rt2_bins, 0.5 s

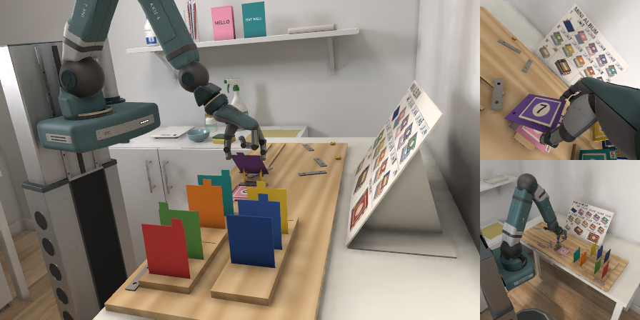R 484 129 120, -1 0 -100, 97 26 -1, 52, tips 15 1 124, 15 92 125, 6 44 71. Base. Camera 992 -650 414, -53 79 -31, 84 53 -9

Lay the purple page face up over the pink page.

0 133 110 97 121 125 128 155 128 128 128 128 128 128 128 128 128 128 128 128
